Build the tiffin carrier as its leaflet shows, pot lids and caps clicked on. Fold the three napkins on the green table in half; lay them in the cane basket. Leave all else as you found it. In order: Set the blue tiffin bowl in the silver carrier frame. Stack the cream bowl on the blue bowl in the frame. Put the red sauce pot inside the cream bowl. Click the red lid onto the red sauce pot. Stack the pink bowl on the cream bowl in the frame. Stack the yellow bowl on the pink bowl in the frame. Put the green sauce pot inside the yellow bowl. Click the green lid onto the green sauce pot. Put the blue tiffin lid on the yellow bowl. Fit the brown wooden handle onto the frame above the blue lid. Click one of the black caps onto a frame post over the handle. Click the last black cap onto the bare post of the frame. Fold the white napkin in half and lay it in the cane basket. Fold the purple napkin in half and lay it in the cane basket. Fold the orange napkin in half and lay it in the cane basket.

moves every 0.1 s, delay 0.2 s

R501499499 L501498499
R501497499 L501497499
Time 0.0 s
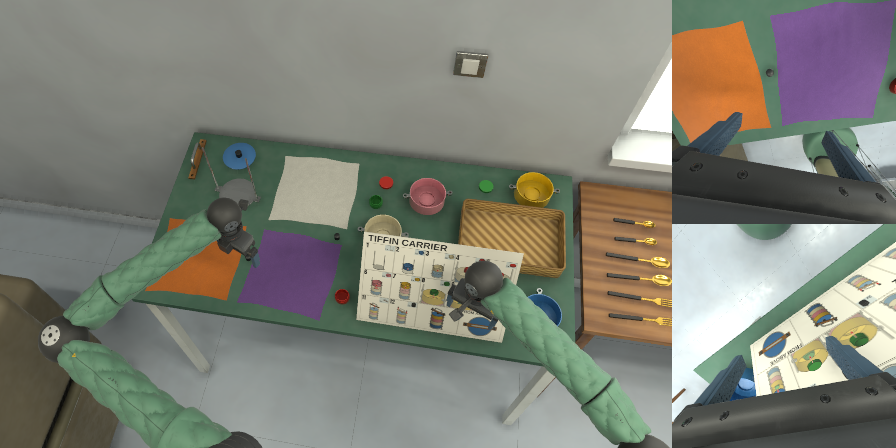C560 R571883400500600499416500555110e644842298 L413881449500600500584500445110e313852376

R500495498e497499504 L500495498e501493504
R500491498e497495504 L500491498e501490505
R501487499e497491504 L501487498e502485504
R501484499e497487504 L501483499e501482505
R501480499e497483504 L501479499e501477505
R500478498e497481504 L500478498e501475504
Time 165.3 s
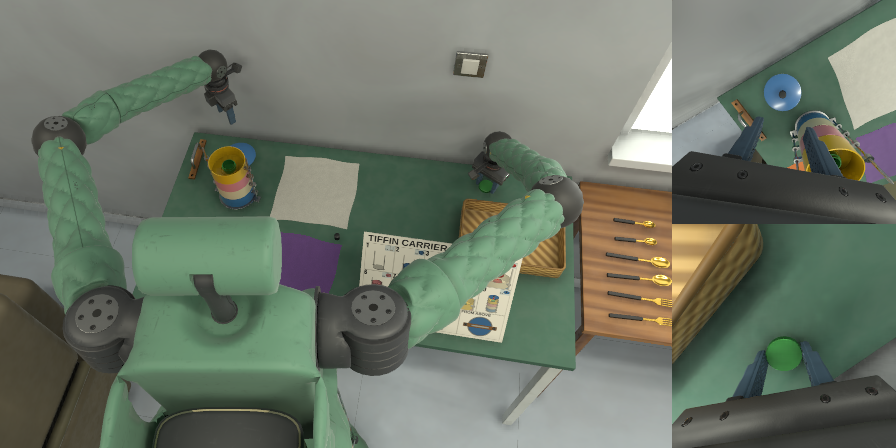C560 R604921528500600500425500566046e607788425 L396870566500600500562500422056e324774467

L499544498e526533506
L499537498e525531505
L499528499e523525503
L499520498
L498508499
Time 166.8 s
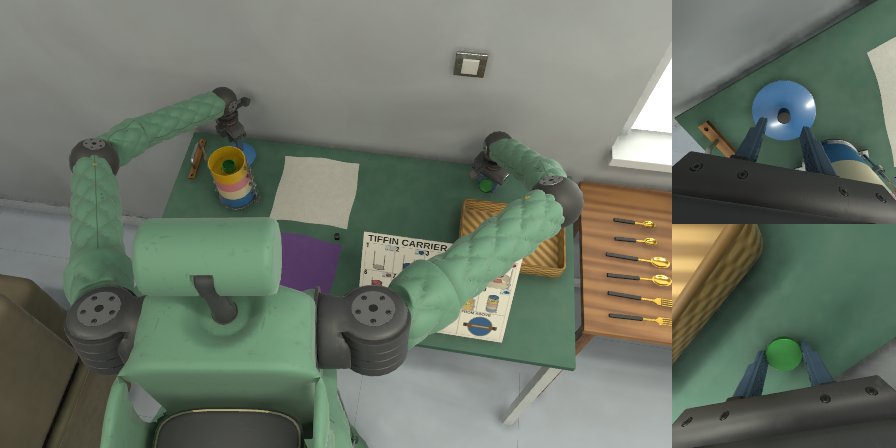C560 R604921528500600500425500566046e607788425 L396907567500600500563500422046e335795468

L499520499
L499515498
L498507499
hold
hold
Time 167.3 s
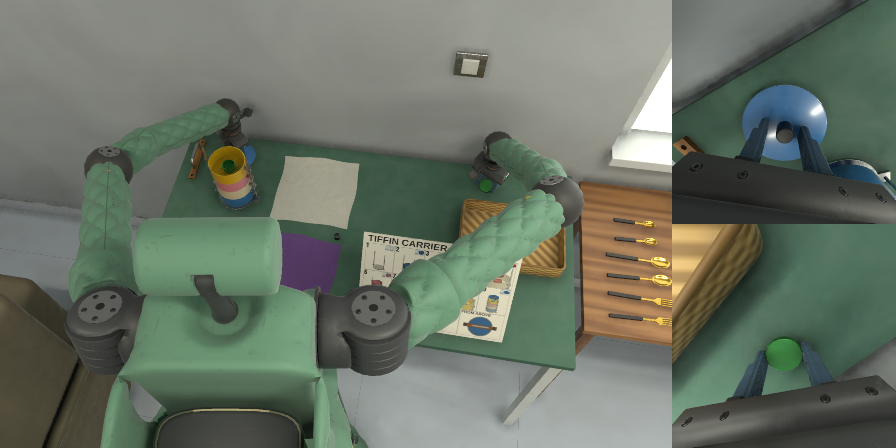C560 R603921528500600500425500566046e607788425 L396919567500600500563500422040e341803467

L500499498
L500499498500500500492
hold
hold
L499499499501500500492
hold
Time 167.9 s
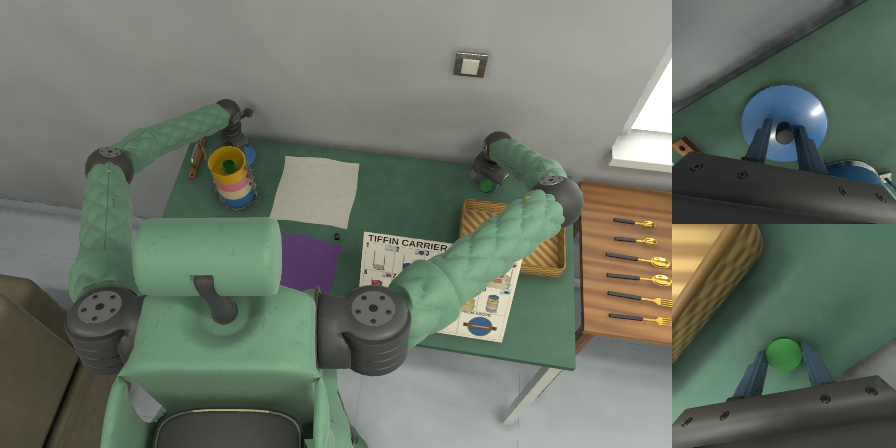C560 R604921528500600500425500566046e607788425 L396919567500600500563500422032e342803467

L499499499500500500492
hold
L499499499500500500492
hold
L499499499500500500492
hold
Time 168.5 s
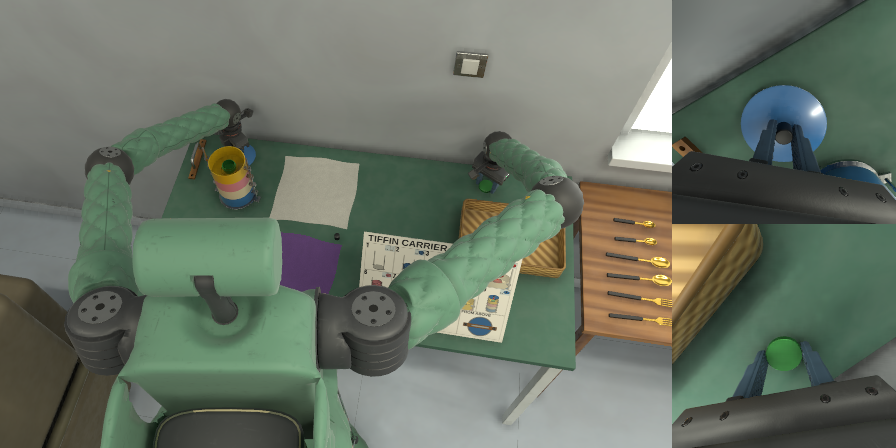C560 R604921528500600500425500566046e607788425 L396919567500600500563500422021e342803467

hold
L499491499
L499482499
L499469499
L498460498e499483505
L498450499e496477504
L500446499e497477504
L499445499e497478503
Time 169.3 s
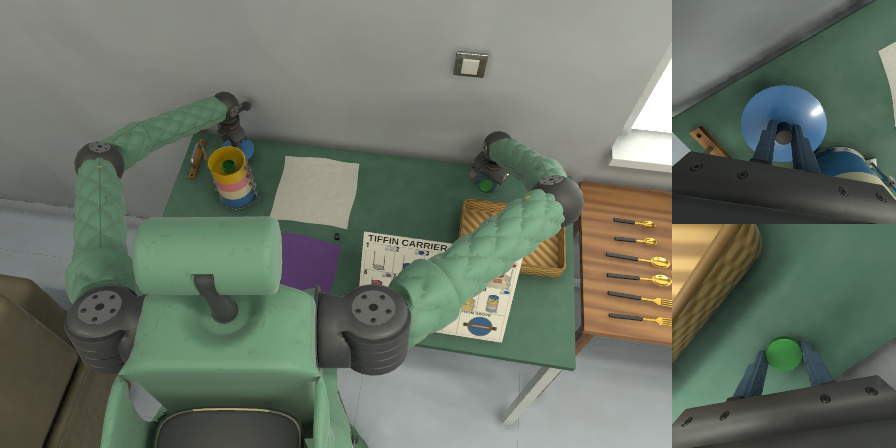C560 R603921528500600500425500566046e607788425 L396909567500600500563500422021e336796467

L499445499e498478503
L499446499e500478504
L497447499e500479503
L485452498e493482498
L473461496e488487495
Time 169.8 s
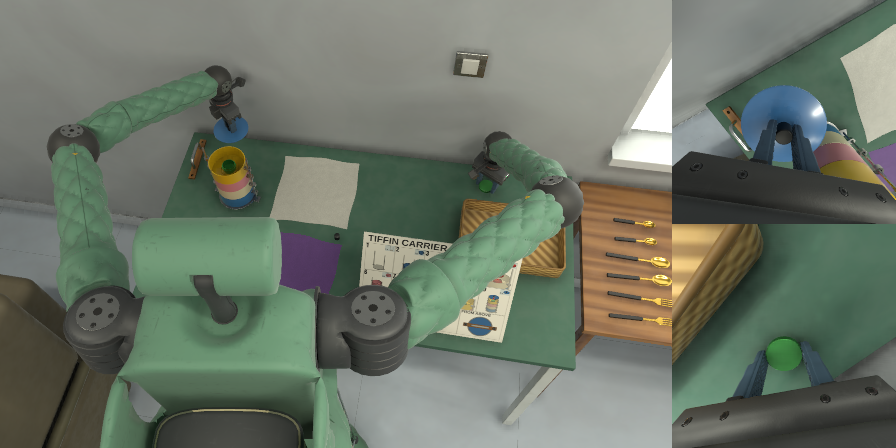C560 R604921528500600500425500566046e607788425 L396880567500600500563500422021e327780467

L459475495e484494492
L450484495e482498490
L447491494e483501490
L447492495e483501488
L446491494e483502488
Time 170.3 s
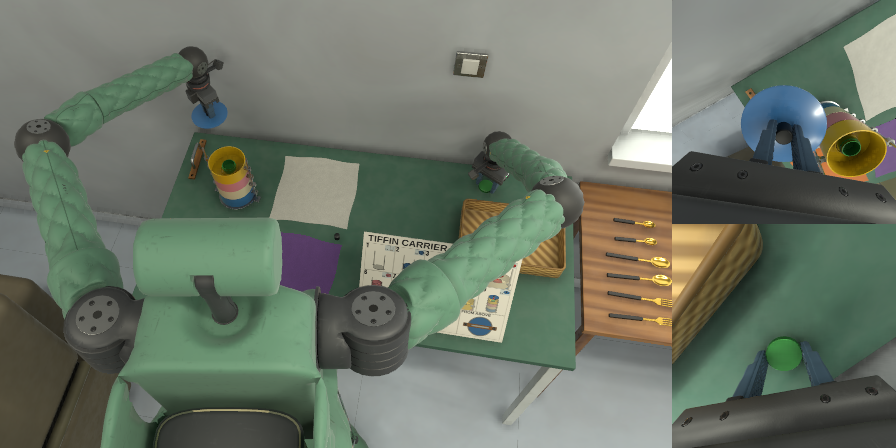C560 R603921528500600500425500566046e607788425 L380863566500600500563500422021e314771461

L446490494e484501488
L453491495e489503491
L458493495e493502494
L468494496
L478495497
